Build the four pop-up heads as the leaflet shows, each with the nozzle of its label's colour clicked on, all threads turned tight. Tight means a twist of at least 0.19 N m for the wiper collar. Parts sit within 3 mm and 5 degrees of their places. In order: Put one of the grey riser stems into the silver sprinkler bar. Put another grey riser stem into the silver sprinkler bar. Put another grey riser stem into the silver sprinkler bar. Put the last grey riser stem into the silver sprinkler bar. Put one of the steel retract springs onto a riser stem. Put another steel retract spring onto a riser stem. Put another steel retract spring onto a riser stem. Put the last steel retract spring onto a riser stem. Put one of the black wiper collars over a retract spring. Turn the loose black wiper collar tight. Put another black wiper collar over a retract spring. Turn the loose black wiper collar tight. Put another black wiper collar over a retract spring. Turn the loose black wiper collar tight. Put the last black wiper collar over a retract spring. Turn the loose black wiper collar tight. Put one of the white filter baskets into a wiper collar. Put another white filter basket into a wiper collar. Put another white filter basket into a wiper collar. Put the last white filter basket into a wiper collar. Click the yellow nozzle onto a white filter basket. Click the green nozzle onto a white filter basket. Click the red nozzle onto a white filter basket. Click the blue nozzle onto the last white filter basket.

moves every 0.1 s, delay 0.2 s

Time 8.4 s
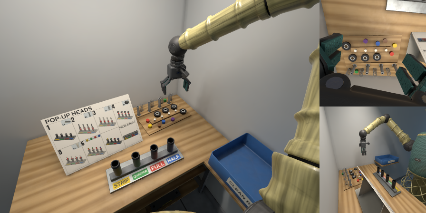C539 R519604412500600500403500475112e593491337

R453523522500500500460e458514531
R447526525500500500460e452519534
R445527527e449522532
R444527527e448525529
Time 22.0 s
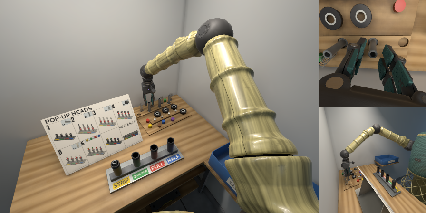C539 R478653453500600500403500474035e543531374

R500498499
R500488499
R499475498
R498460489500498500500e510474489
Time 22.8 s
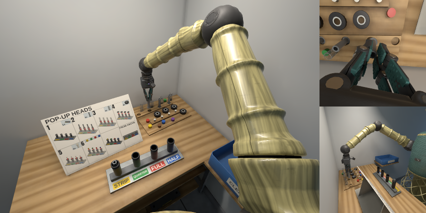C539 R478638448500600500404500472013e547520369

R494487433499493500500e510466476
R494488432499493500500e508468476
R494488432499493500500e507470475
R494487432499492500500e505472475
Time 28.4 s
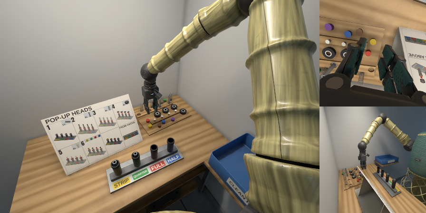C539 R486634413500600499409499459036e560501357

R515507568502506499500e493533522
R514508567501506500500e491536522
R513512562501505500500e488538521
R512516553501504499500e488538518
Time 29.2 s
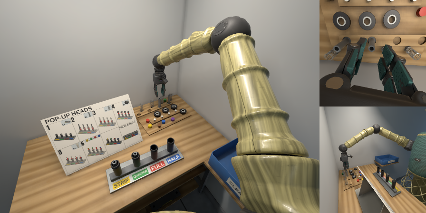C539 R497643464500600498403500474036e555531374

hold
hold
hold
R499505499
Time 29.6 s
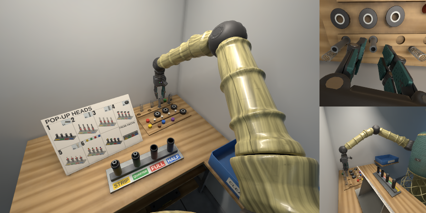C539 R497646465500600500403500474036e554533375

R498511499
R499515500
R499515500
R500510500
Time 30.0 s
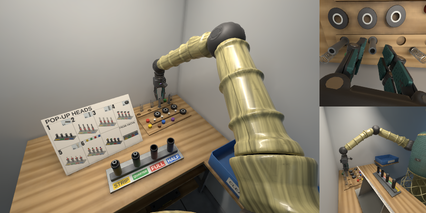C539 R497649465500600500403500474036e554534376

R500504500500500500470
hold
hold
hold
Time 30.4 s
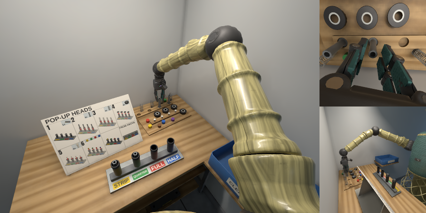C539 R497653465500600500403500474022e553536377

R500498499
R499488499
R499475498
R499460488500498500500
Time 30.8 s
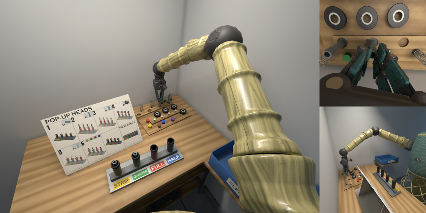C539 R497652465500600500403500474013e553536376

R498452475500497500500e516463483
R497461457500496500500e521458478
R497476441499494500500e522458475
R496485434499493500500e520460474
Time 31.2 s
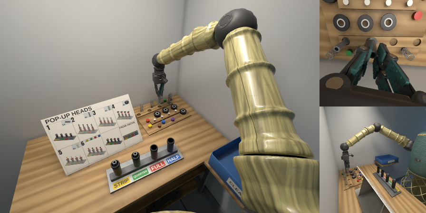C539 R496636458500600501404500471013e557525371

R496487432499493500500e518464474
R496488431499493500500e516467474
R496488431499493499500e514469474
R495487432498493499500
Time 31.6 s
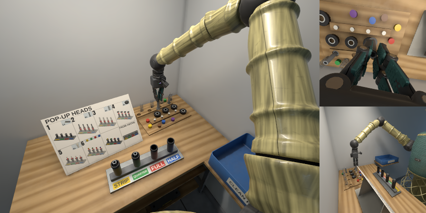C539 R495630433500600501407500463013e566507360

R495487432498492500500
R496488432499492500500e510474473
R496488432499493500500e509476473
R496488432499493500500e507476473
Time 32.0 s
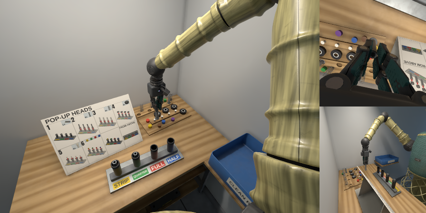C539 R494625404500600501412500453013e571493348

R495488433499493500500e505477473
R495488437499494500500e503480475
R496490443498495500500e502483477
R497496454498497500500e499488483
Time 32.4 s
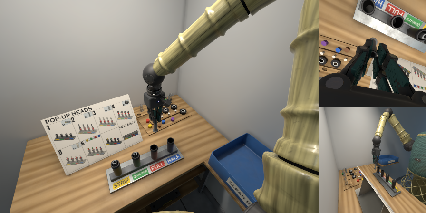C539 R493620375500600501417501444013e573482335

R498502466499498500500e496493490
R498508480499498500500
R499511491
R499508498
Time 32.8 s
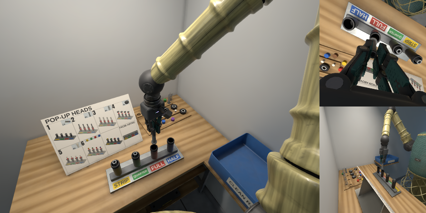C539 R492618353500600501421501439013e572475327

hold
hold
R500499499
R500501500
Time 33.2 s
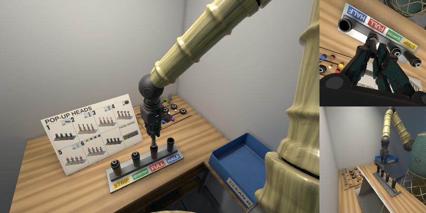C539 R491621352500600500421500439013e570476328

R499506501
R499511501
R499511500
R500510499
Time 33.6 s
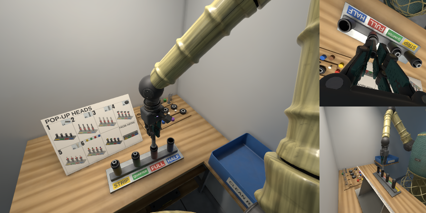C539 R491622352500600500421500439013e569476329

R500514499
R500521500e484506511
R500529501e477508515
R500534500e470510517
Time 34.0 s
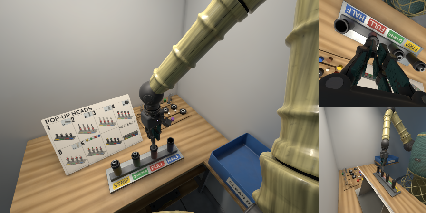C539 R491628352500600500421500439013e564477332

R500529499e472508513
R500520499e479506508
R500511499e487503504
R500506500e493502502
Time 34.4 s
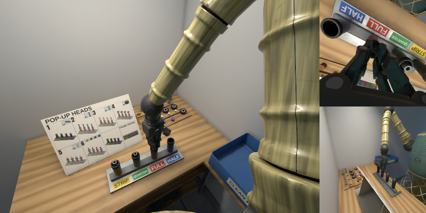C539 R491641352500600499421500439013e554481338

Re497501501
hold
hold
hold
R500499500
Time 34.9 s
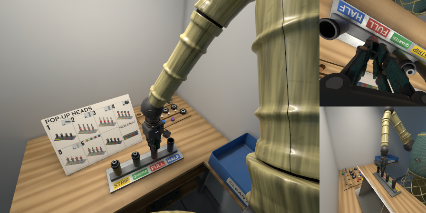C539 R491643352500600500421500439013e550482339

R500497500501500500517
hold
hold
hold
R500498500
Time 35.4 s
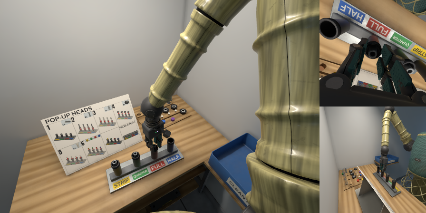C539 R491643352500600500421500439031e550481338

R499488500e517498497
R500476503e530496493
R504467517500502500500
R507466534500503500506
